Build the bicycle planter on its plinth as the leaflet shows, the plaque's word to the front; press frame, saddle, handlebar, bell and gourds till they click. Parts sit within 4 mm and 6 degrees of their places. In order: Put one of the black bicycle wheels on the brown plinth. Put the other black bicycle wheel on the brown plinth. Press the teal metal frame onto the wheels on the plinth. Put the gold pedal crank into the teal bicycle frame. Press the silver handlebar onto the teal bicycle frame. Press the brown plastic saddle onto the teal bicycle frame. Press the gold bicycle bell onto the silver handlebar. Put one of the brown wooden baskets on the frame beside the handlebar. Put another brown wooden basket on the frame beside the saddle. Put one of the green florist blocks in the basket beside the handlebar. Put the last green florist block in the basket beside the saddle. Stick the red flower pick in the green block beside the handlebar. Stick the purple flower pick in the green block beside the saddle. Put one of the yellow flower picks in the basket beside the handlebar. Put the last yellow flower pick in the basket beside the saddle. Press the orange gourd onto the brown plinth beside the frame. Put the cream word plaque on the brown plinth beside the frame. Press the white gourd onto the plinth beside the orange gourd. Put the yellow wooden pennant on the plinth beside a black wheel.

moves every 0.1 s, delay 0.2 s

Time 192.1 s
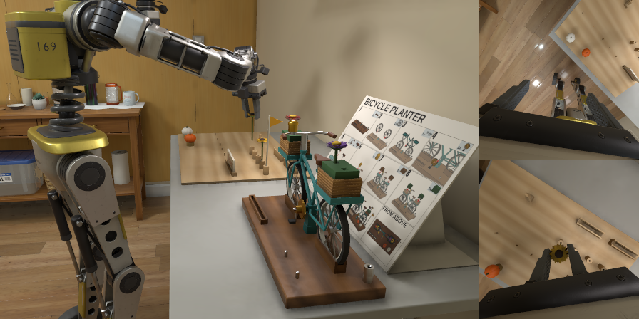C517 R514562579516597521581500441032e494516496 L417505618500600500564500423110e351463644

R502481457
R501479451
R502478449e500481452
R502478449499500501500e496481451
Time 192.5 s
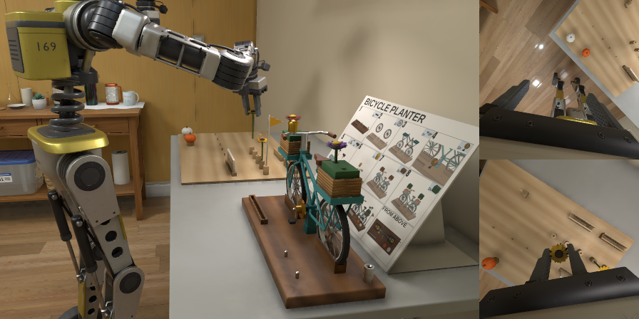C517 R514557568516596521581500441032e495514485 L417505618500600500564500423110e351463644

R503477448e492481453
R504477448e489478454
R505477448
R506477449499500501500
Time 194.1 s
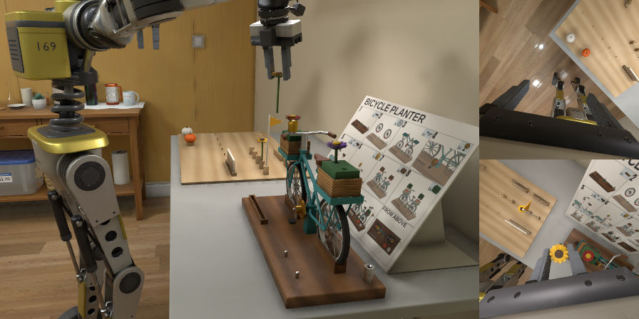C517 R526517481514597520581500441032e463478426 L417505618500600500564500423110e351463644

R515505455e493501496
R512521464
R507527479
R503524492
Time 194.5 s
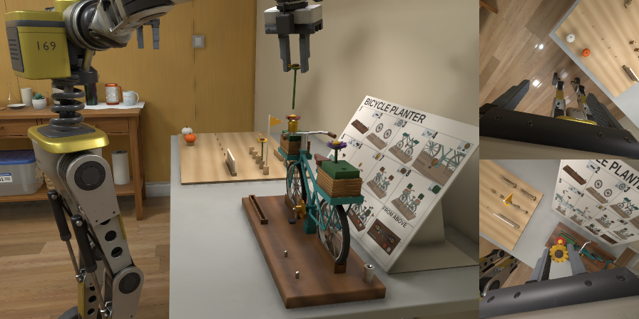C517 R532512462514597520581500441032e460477424 L417505618500600500564500423110e351463645

R501515498
hold
hold
hold
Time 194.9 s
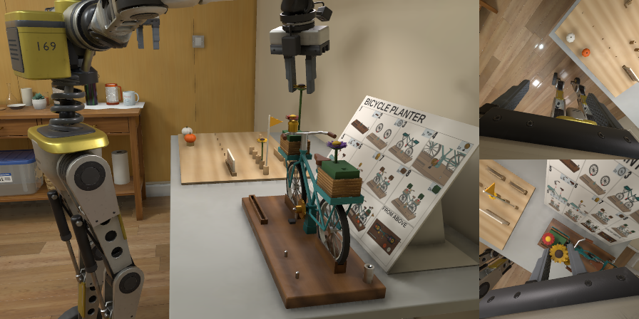C517 R534523454514597519581500441032e458477423 L417505618500600500564500423110e351463644

R499501501
R498503501
R497505501
R498505501
R500505501
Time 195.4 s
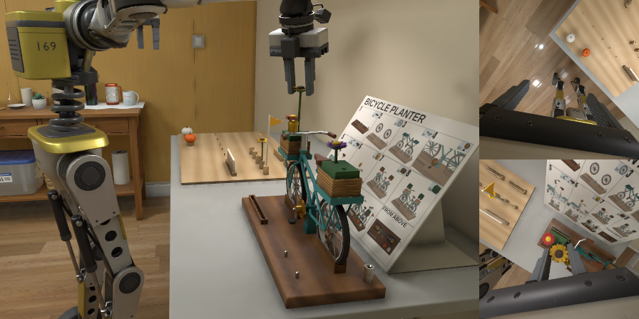C517 R534524454514597519581500441032e458477423 L417505618500600500564500423110e351463645

R500506500
R500506500
R500506500499500500500
R500506500
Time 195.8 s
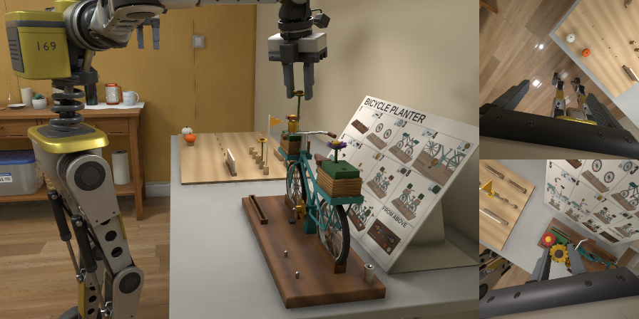C517 R533526455514597519581500441032e457477423 L417505618500600500564500423110e351463645

R500506501
R500506500
R500506500
R500505500
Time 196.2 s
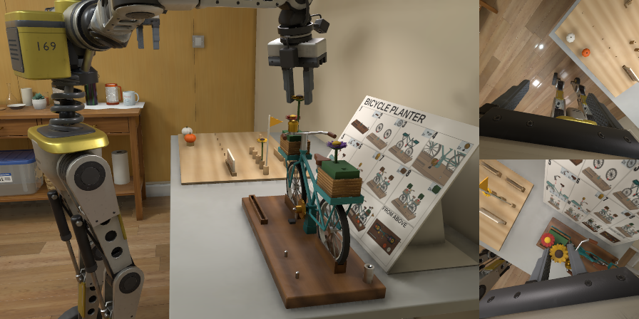C517 R533529455514597518581499441032e457477423 L417505618500600500564500423110e351463645

R500505500
R500506500
R500506500
R500506500
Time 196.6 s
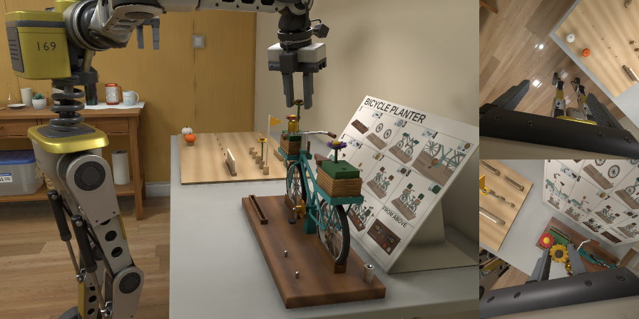C517 R533531455514597518581499441032e457477423 L417505618500600500564500423110e351463645

R500505500
R500505500
R499506500
R499506500
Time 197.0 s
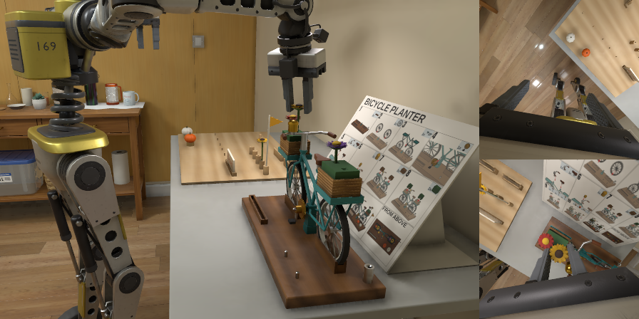C517 R533534455514597518581499441032e457477423 L417505618500600500564500423110e351463645

R500506500
R500506500
R500505500
R500503500
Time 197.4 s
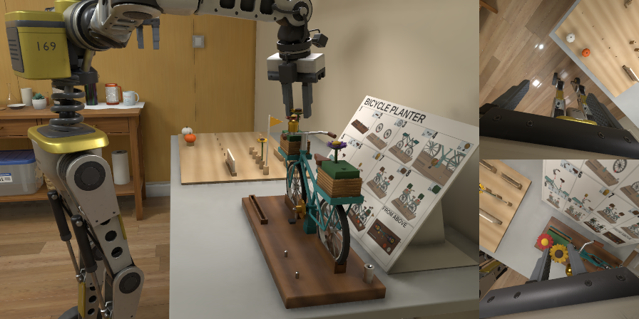C517 R533536455514597518581499441032e457477423 L417505618500600500564500423110e351463645

hold
hold
R500500500
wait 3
R500500500500500500525
hold
hold
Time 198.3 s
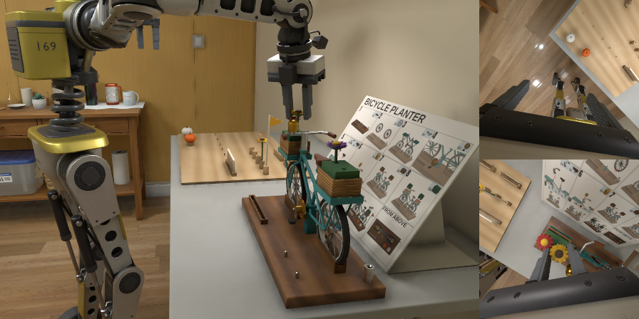C517 R533537455514597518581499441032e457477423 L417505618500600500564500423110e351463645

hold
hold
R499495499
R498488497
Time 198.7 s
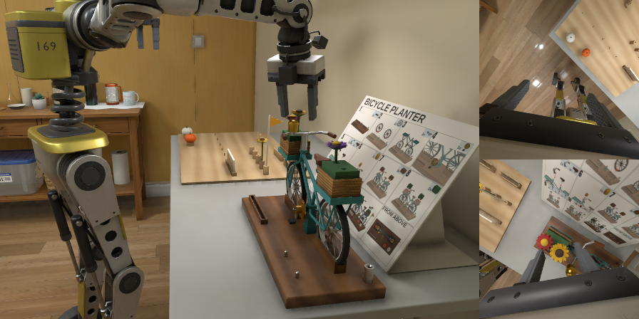C517 R533537455514597518581499441057e457477423 L417505618500600500564500423110e351463645

R497479496
R497473495
R498472496
R499475498
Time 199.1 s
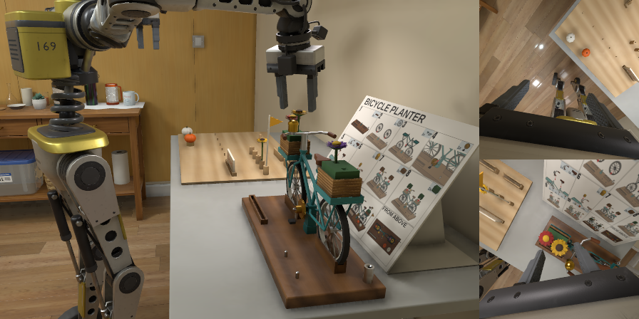C517 R532530454514597518581499441057e456476422 L417505618500600500564500423110e351463645

R500485500
hold
R500500500
R500500500
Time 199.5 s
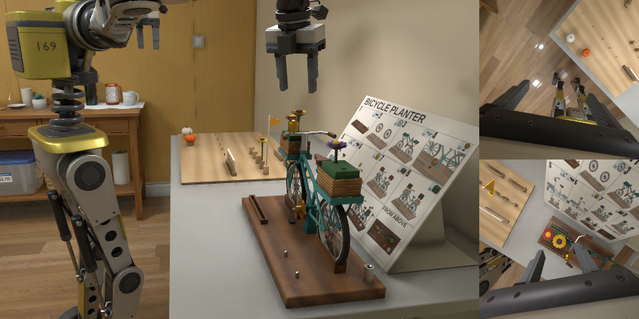C517 R532522453514597518581499441057e455475422 L417505618500600500564500423110e351463645

R500500501500500500520
R499503510500505500500
R497506520501512500500
R495508528501517500500
R495509531500519500500
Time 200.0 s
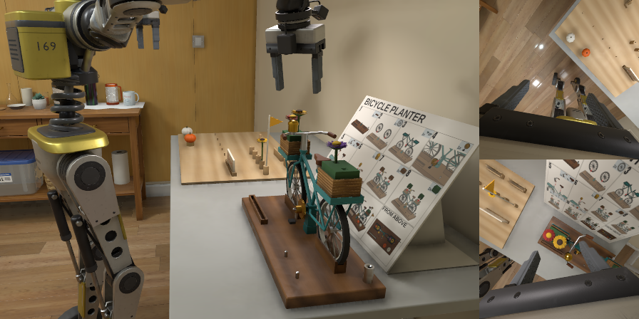C517 R532522454514597518579499439077e456475422 L417505618500600500564500423110e351463645

R495510533500519500500
R495510533501519500500
R494510533501520500500
R494510533501520500500
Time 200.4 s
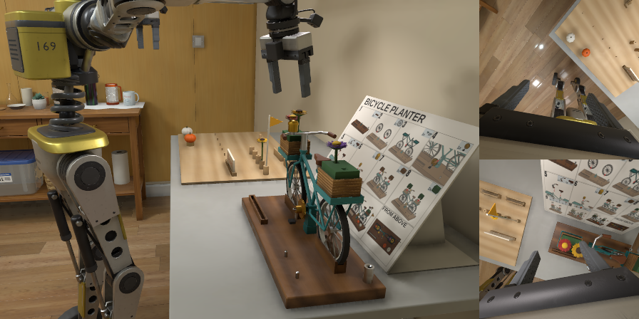C517 R530525465518597514563499422077e458475423 L417505618500600500564500423110e351463645

R494511533500520500500
R495511533500520500500
R494511533501520499500
R494511532501520499500
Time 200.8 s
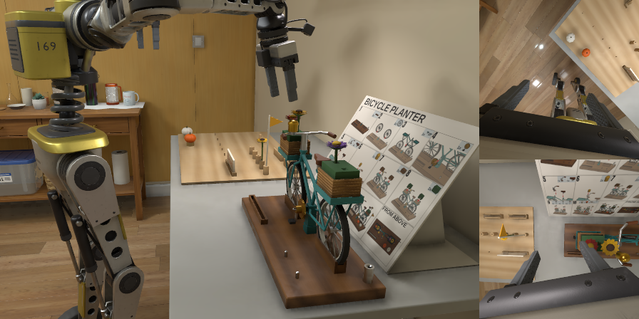C517 R528530481522597508535500406077e464478426 L417505618500600500564500423110e351463644

R494511532500520500500
R494511533500520500500
R494511533501520500500
R494511533501520500500
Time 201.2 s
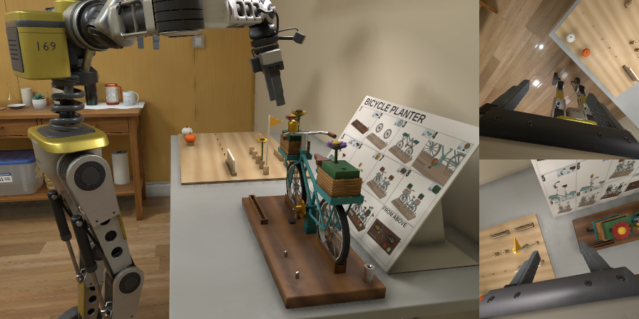C517 R526535493524597502510500400077e475486433 L417505618500600500564500423110e351463644

R494511532500520499500
R494511532500519499500e520520533
R494512532500519500500
R494513533500520500500
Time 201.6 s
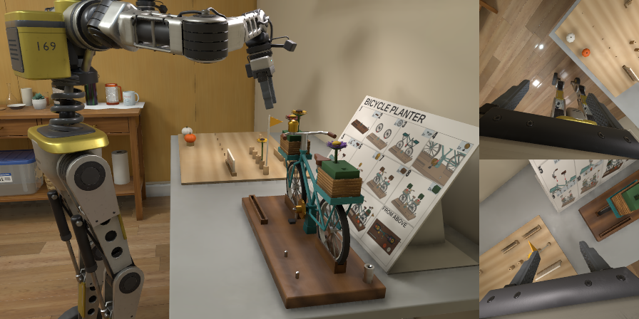C517 R523540509524597494477500403077e485497445 L417505618500600500564500423110e351463644

R493517533500520500500
R493519533500520499500
R493520532500519499500e508513535
R493520532500519500500e507507535
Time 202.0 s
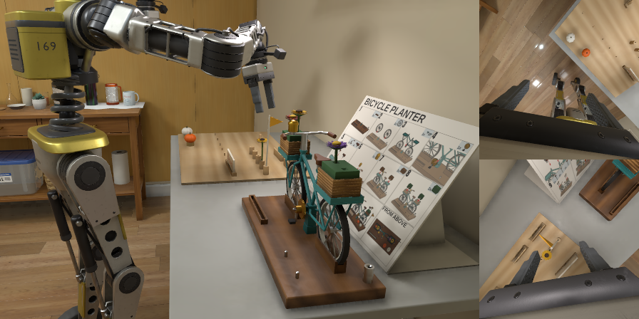C517 R521545521522597488453500412077e492506461 L417505618500600500564500423110e351463644

R494517530501518500500e506503533
R494515525501515500500e504502527
R496509515500509500500e502500516
hold
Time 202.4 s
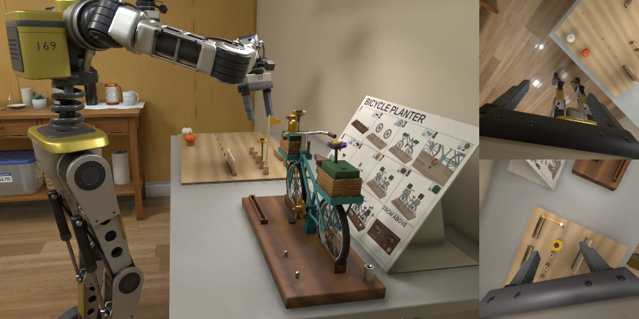C517 R518554537517597481428500431077e495510476 L417505618500600500564500423110e351463645

hold
hold
R504514497500500499480
R507527494
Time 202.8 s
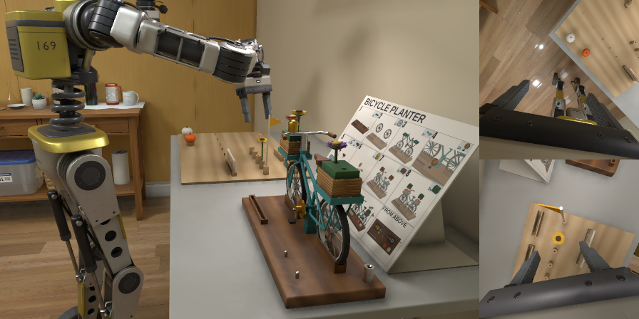C517 R517556540516597480422499437077e496510481 L417505618500600500564500423110e351463645

R507534492
R507533493
R505528494
R503519496
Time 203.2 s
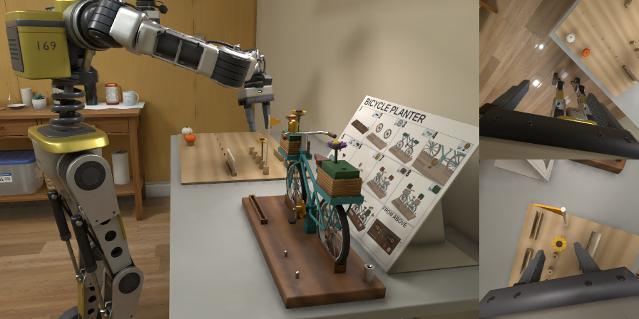C517 R519564539516597480422500437057e495513479 L417505618500600500564500423110e351463645

R501509498
hold
hold
R500500500500500500460
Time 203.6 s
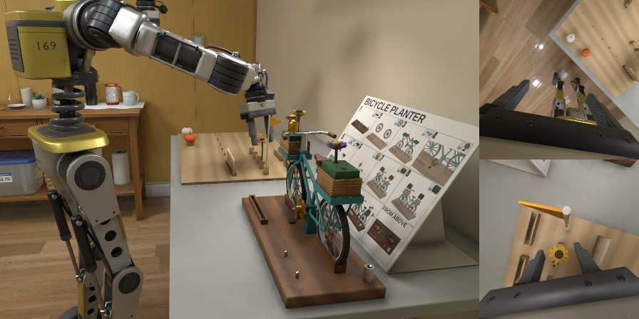C517 R521574537516597480422500437057e494516478 L417505618500600500564500423110e351463645

R500500500500500500460
R500500500500500500460
R500500500500500500467
R500498500
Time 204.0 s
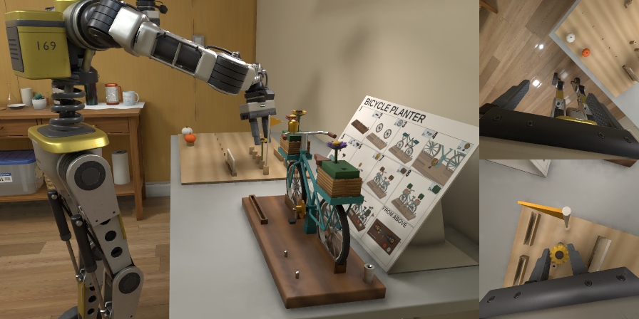C517 R521574536517597480422500437033e494516478 L417505618500600500564500423110e351463645

R500490500
R500481500
R500472501
R500470500
R500479500
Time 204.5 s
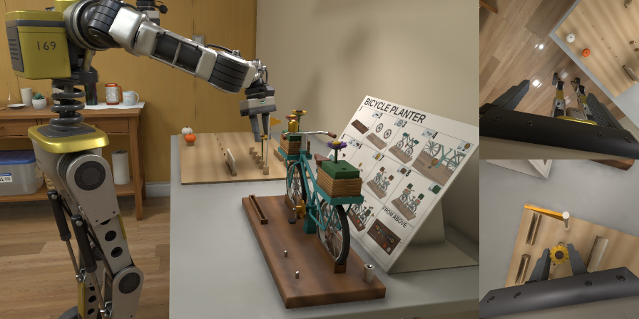C517 R521570536517597480422500437033e494514478 L417505618500600500564500423110e351463645

hold
hold
hold
hold
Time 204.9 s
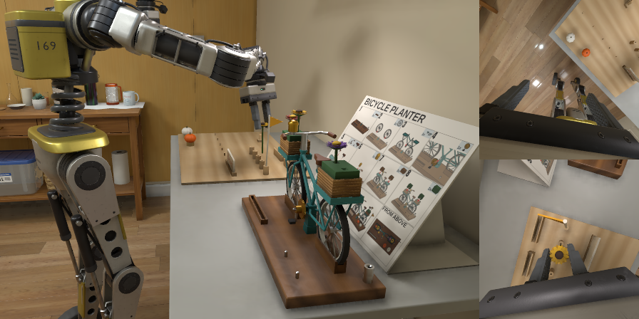C517 R521562537517597480422500437033e495512477 L417505618500600500564500423110e351463645

R498486494e502491492
R495471486
R492462477
R489462470e498477469
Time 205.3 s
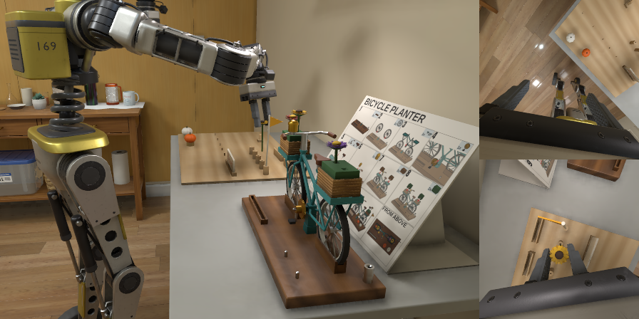C517 R520560536517597480422500437033e495510477 L417505618500600500564500423110e351463645

R486470461e494474461
R483480453
R483486449
R484487448
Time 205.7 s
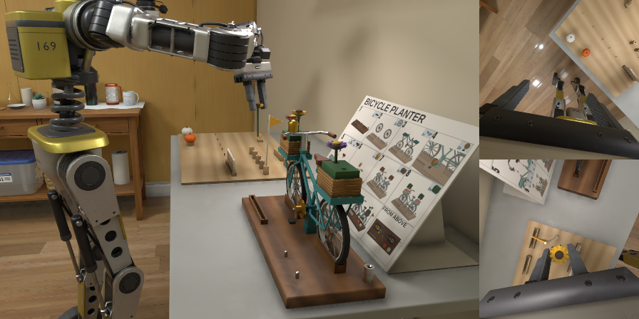C517 R516545524517597480423501437033e494501464 L417505618500600500564500423110e351463645

R485487447
R487488447
R489487447
R492487447499500501500
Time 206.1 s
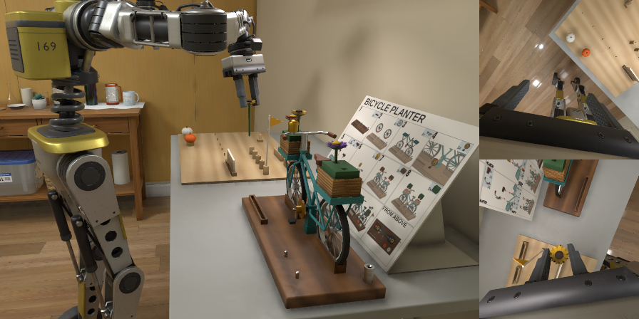C517 R508538499517597480422501437033e483493443 L417505618500600500564500423110e351463644

R495486447
R498487446
R502486446500500501500
R506486447
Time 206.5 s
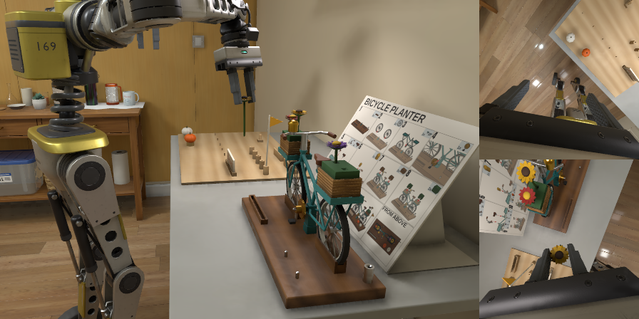C517 R504532476516597480423500437033e464481426 L417505618500600500564500423110e351463645

R510486448
R514486448
R517486449e483499496
R521486450499500500500
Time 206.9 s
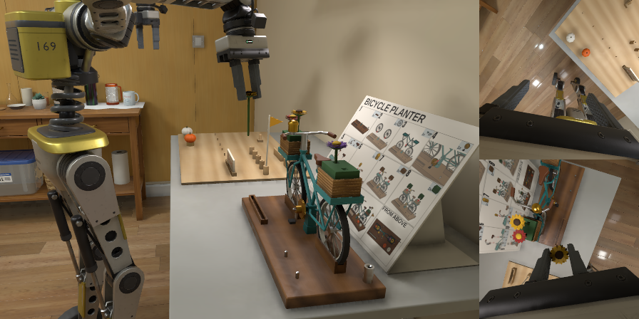C517 R507527454515597481422500437033e445473419 L417505618500600500564500423110e351463645

R524487452
R526487453
R528487455499501500500
R531487456
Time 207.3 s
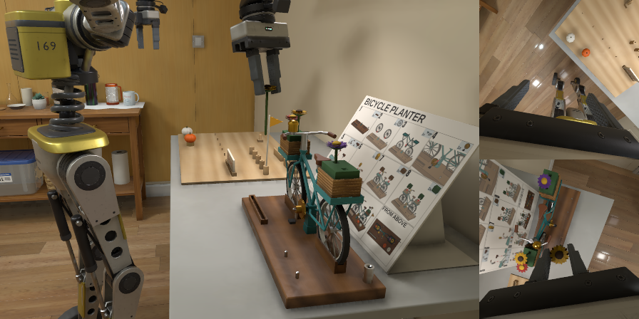C517 R516521432515597481422499437033e440472418 L417505618500600500564500423110e351463645

R533487457499500500500
R534488458
R535489459
R535492461
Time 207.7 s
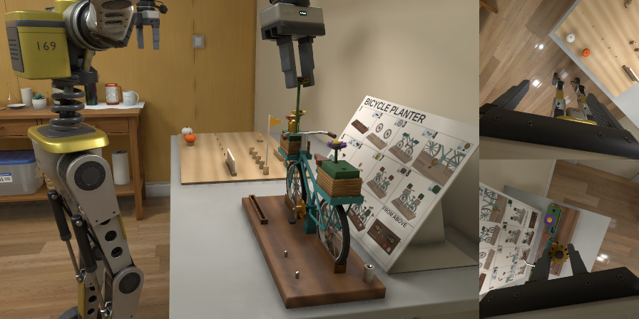C517 R527516415514597480422499437033e448473420 L417505618500600500564500423110e351463645

R531506466
R525520473
R516526484498500500500
R507526495
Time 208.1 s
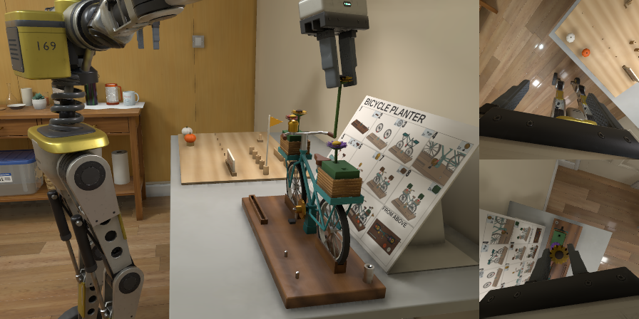C517 R541515397514597481422499437033e464477426 L417505618500600500564500423110e351463645

R502516500
R500506501
hold
hold
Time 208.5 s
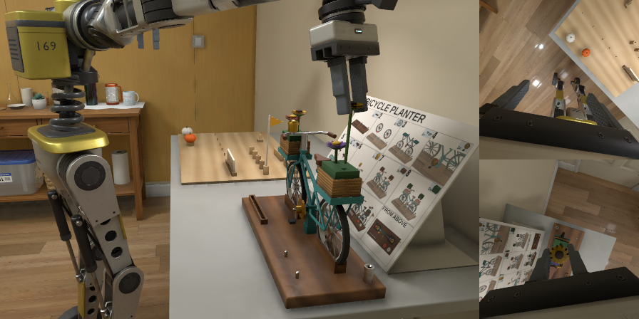C517 R544523394514597479422498437033e468481429 L417505618500600500564500423110e351463645

hold
R500502501
R500505501
R500506500
R499506500501500500500
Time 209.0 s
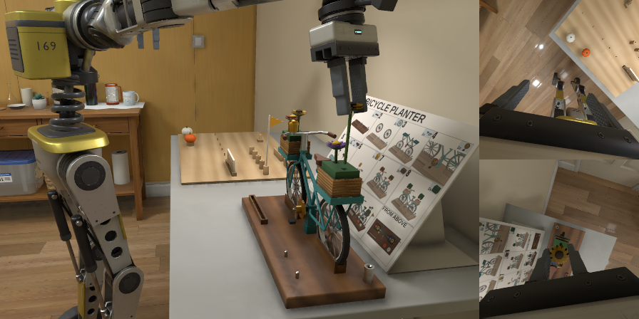C517 R544524395514597479422498437033e468481428 L417505618500600500564500423110e351463645

R499506500
R500506500
R501506501
R501506501
